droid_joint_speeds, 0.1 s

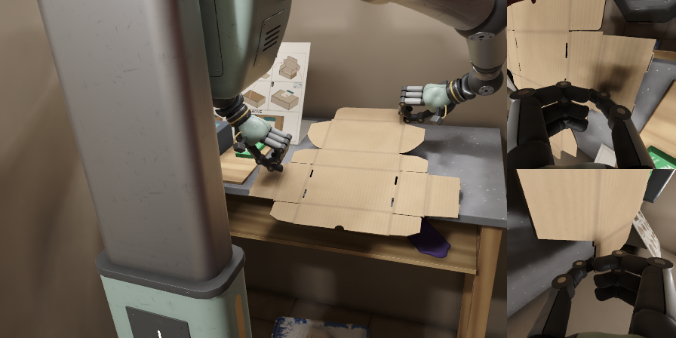R joints 64 36 -98 38 -29 58 8, 672 -248 88, 21 82 -53, -35 56 75, 0, tips 0 0 145, 23 11 109, 0 11 108, -23 11 109. L joints 62 40 -108 114 -29 -25 51, 387 11 46, 14 -51 -85, 4 86 -51, 0, tips 0 0 145, 23 -11 108, 0 -12 108, -23 -11 108. Torso joints 841. Base. Camera -622 -414 594, 80 39 -45, 39 -91 -9

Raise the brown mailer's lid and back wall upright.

[0.02, -0.04, -0.06, -0.06, 0.00, 0.06, -0.01, 1.00, 0.000, 0.000, 0.000, 0.000, 0.000, 0.000, 0.000, 0.000, 0.000, 0.000, 0.000, 0.000, -0.11, -0.05, -0.10, -0.22, 0.22, 0.08, -0.19, 1.00, 0.000, 0.000, 0.000, 0.000, 0.000, 0.000, 0.000, 0.000, 0.000, 0.000, 0.000, 0.000, 0.002, 0.000, 0.000, 0.00]
